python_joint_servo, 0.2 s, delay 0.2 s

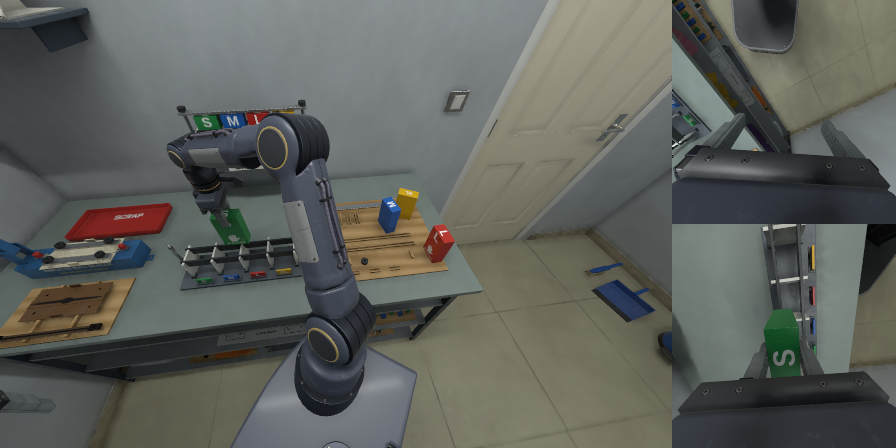R joints 11 27 4 78 -23 73 -33, 512 -335 235, 0 0 -100, -54 84 0, 39. L joints -15 12 2 98 -20 77 24, 409 175 302, 0 0 -100, 0 100 0, 110. Torso joints 566. Base. Head -63 49. Camera 8 -70 737, 29 -59 -75, -89 -45 0
right.servo_j([0.188, 0.477, 0.077, 1.370, -0.404, 1.278, -0.574])
right.gripper.move(0.039)
left.servo_j([-0.269, 0.211, 0.043, 1.707, -0.351, 1.349, 0.411])
left.gripper.move(0.110)
torso.move(0.566)
base.move(0.000, 0.000, 0.000)
head.move(-1.106, 0.854)

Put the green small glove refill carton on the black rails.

right.servo_j([0.049, 0.698, 0.096, 1.091, -0.419, 1.382, -0.483])
right.gripper.move(0.037)
head.move(-1.104, 0.854)
